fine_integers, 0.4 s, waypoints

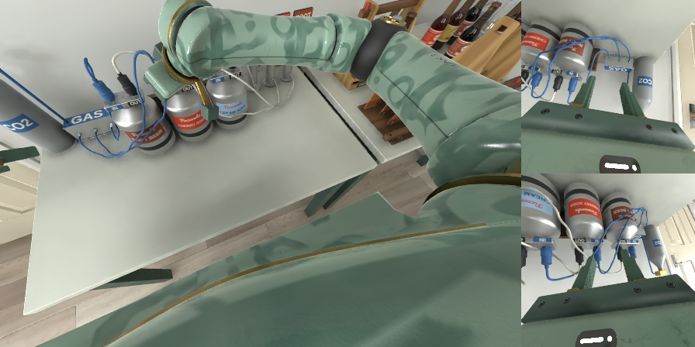R 541 15 310, 62 35 -70, -49 87 0, 46. L 512 341 277, 69 -13 -71, 19 98 0, 45. Base. Camera 132 -25 595, 42 -18 -89, -39 -92 0
54106,1513,30955,-5939,22839,2492,4584,51201,34143,27729,2281,23541,-929,4507,0,0,0

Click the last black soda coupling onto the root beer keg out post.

done
